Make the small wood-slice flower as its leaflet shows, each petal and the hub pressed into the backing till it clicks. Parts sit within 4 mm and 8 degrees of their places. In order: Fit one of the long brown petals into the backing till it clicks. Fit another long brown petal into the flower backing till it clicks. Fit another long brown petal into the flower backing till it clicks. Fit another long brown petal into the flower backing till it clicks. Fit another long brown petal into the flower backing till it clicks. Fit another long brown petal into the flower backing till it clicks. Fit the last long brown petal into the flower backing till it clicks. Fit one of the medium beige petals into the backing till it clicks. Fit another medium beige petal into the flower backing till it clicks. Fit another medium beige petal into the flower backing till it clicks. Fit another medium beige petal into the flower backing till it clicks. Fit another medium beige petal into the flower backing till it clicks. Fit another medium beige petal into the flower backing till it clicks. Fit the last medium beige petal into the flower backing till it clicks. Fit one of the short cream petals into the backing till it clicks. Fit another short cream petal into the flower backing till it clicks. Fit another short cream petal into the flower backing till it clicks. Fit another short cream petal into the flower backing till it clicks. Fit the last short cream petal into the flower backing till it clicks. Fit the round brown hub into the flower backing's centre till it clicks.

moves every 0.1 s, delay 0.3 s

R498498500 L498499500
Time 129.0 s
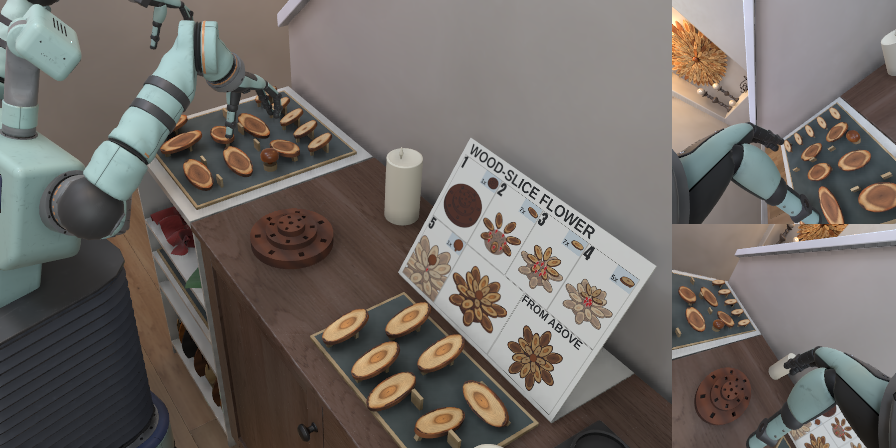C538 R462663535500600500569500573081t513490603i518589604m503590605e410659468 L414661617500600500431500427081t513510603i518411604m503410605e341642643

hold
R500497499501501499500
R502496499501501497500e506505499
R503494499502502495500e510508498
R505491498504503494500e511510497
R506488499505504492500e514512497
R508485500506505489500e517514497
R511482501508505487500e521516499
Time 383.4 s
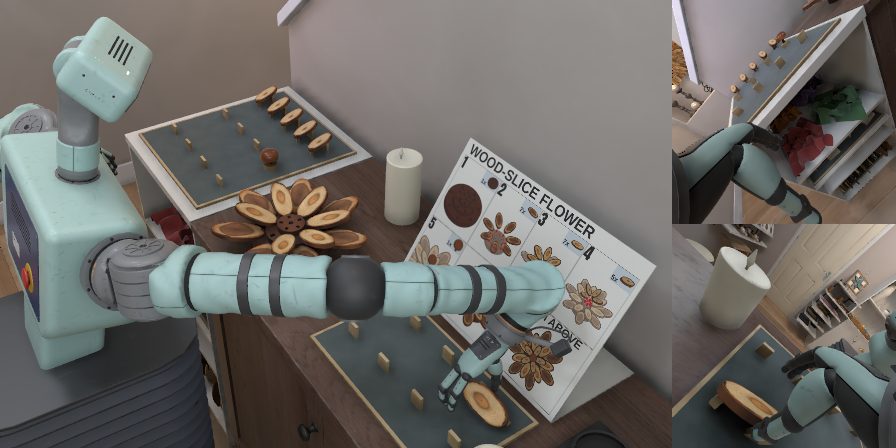C538 R551734443500600500409500458071t513497604i517581606m504581605e504672438 L354750618501600500414501449081t513510603i518411604m503410605e290707549

R491503496
R491503497t500503501
R492504497t500507501
R494503497
R497494498
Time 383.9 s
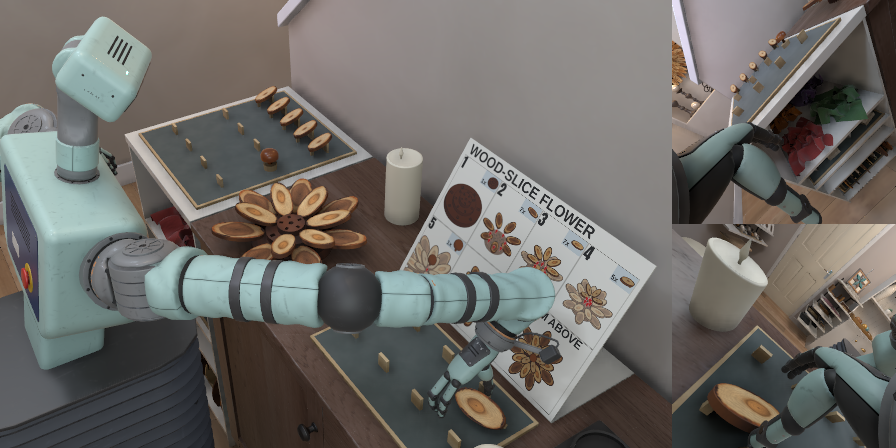C538 R547736441501600500409500458075t513494604i517581606m504581605e502671431 L354750618501600500414501449081t513510603i518411604m503410605e290707549

R500485500t501500500
R506480504497500498500t500499500
R510480508493500497500
R511487509491500496500
R511494508491500495500
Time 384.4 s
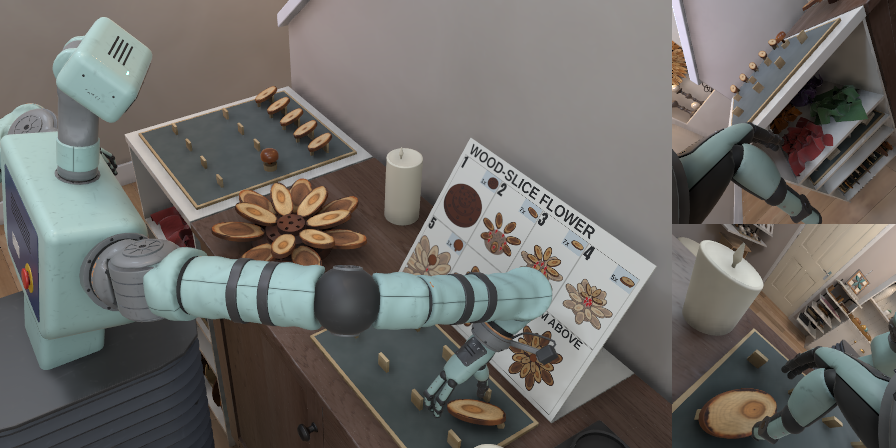C538 R547732441501600498409500458070t513499604i517581606m504581605e502668432 L354749618501600500414501449081t513510603i518411604m503410605e290707549

R509497506492499496500
R506498504495499498500
R502498502497500499500
hold
R499498500500500499500
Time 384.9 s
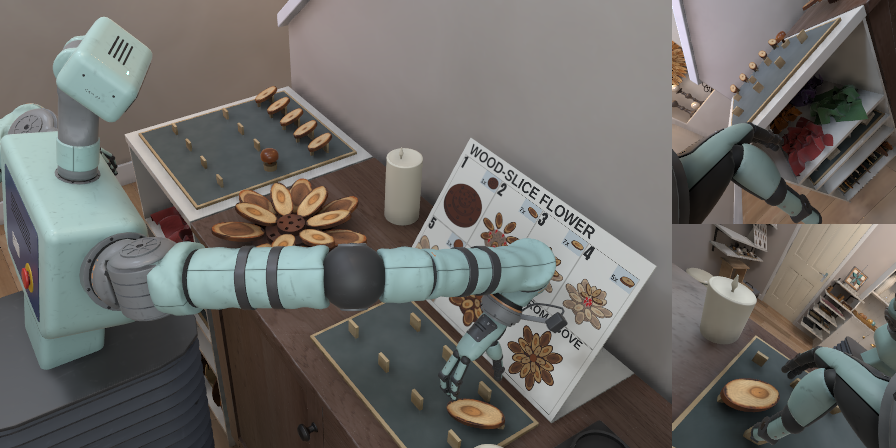C538 R553729445507598484409500458070t513498604i517581606m504581605e504668442 L354750618501600500414500449081t513510603i518411604m503410605e290707549

hold
hold
hold
hold
hold
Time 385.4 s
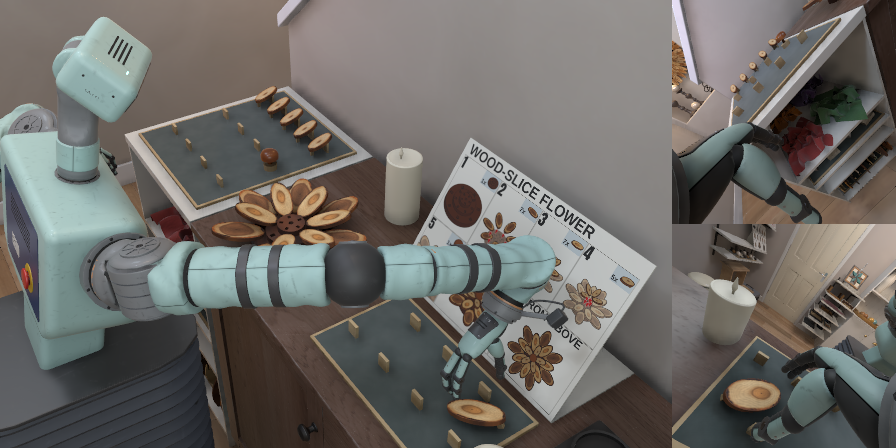C538 R554729445508598483409500458070t513498604i517581606m504581605e504668442 L354750618501600500414500449081t513510603i518411604m503410605e290707549

hold
hold
hold
hold
hold
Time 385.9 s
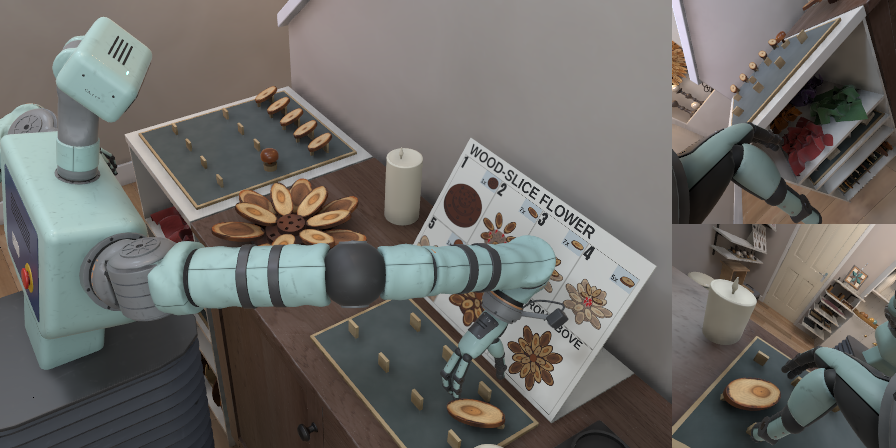C538 R554729445508598483409500458070t513498604i517581606m504581605e504668442 L354750618501600500414500449081t513510603i518411604m503410605e290707549

hold
hold
hold
hold
hold
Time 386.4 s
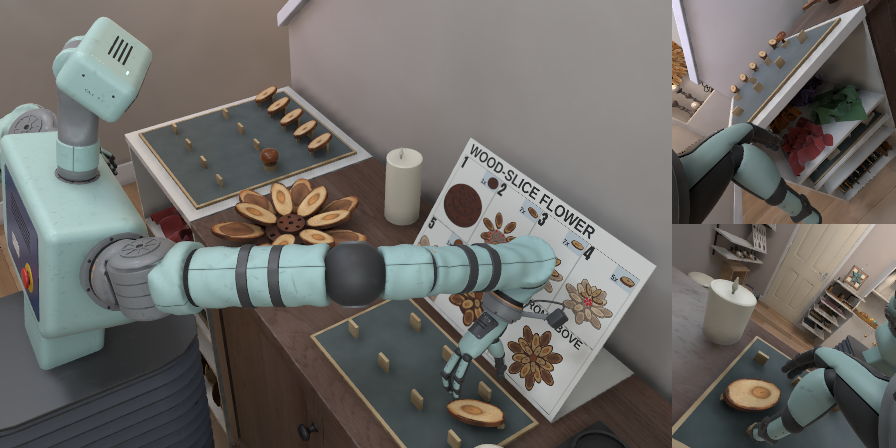C538 R554729445508598483409500458070t513498604i517581606m504581605e504668442 L354750618501600500414500449081t513510603i518411604m503410605e290707549

hold
hold
hold
R499491500
R499483499500499500500
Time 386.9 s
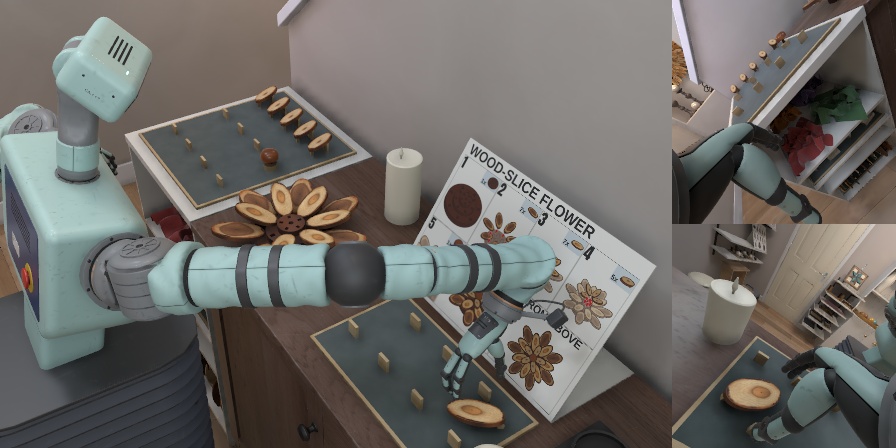C538 R554729445508598483409500458070t513498604i517581606m504581605e504668442 L354750618501600500414500449081t513510603i518411604m503410605e290707549

R497481498500495501500
R497483497500490501500
R497490497500487501500
R497496497499485501500
R497498496499484501500
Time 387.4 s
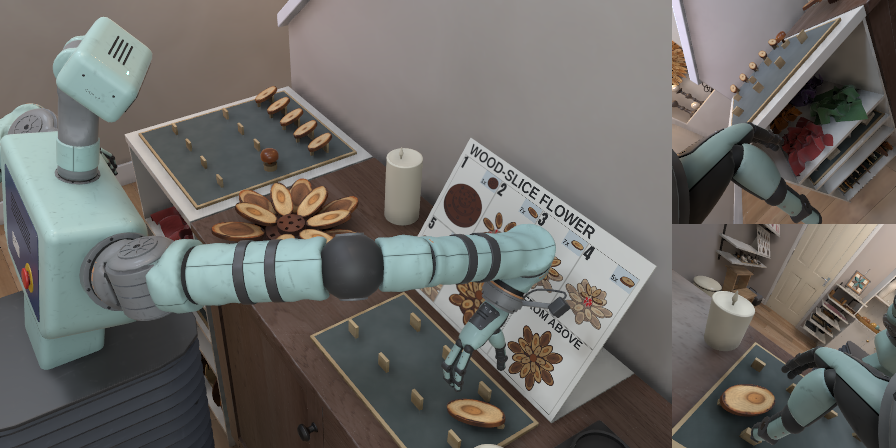C538 R553722444509598483413500451070t513498604i517581606m504581605e503663440 L354750618501600500414500449081t513510603i518411604m503410605e290707549

R497498496500484501500
R497499496500485500500
R497499496499485500500
R497499496499485501500
R497500496500485501500
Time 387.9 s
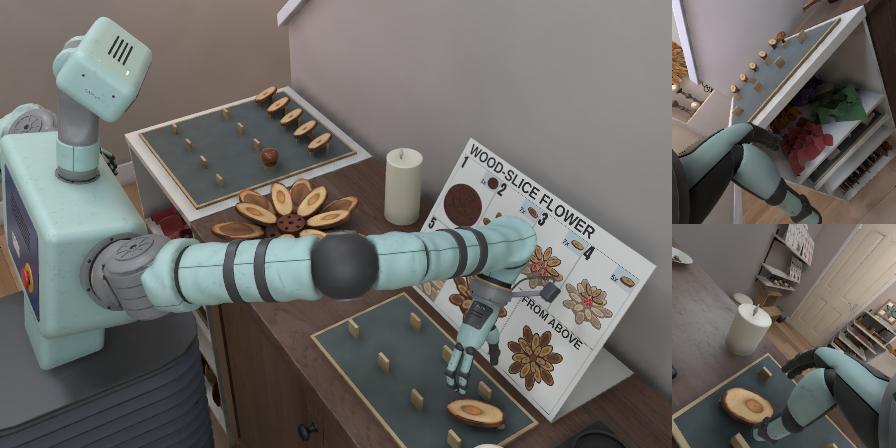C538 R552721443512598486432498427070t513498604i517581606m504581605e500659434 L354750618501600500414500449081t513510603i518411604m503410605e290707549

R498507497500487501500
R498515497499490501500
R498517498499495500500
R499514499e503512497
R499507500e501508498
